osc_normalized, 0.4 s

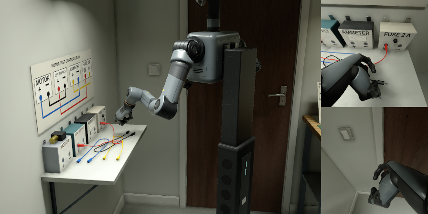R 471 -297 1113, 55 33 -76, 37 -92 -14, 11, tips 18 27 108, 26 65 109, 6 44 75, -13 40 67. L 500 214 1002, 19 -55 -81, -56 -74 37, 11, tips 17 -27 108, 26 -65 109, 6 -44 75, -13 -40 67. Base. Camera -852 1542 1611, 61 -75 -27, -78 -63 -1

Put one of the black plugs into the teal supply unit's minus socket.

[0.000, 0.000, 0.000, 0.000, 0.000, 0.000, 0.77, 0.000, 0.000, 0.000, 0.000, 0.000, 0.000, 0.000, 0.000, 0.000, 0.000, 0.000, 0.000, -0.115, -0.019, -0.002, 0.196, -0.127, -0.389, 0.77, 0.000, 0.000, 0.000, 0.000, 0.000, 0.000, 0.000, 0.000, 0.000, 0.000, 0.000, 0.000, 0.000, 0.000, 0.000]
